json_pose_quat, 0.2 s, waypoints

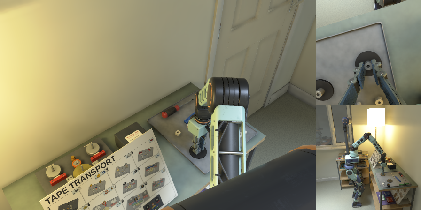R 430 -366 34, 0 -1 -100, 2 100 -1, 20. Base. Camera -61 278 1056, 55 -46 -70, -65 -76 0
{"arm": {"position": [0.430, -0.366, 0.034], "rotation": [0.001, -0.012, -1.000, 0.004], "gripper": 0.020}, "base": [0.000, 0.000, 0.000]}

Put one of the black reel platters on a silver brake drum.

{"arm": {"position": [0.430, -0.366, 0.037], "gripper": 0.014}}
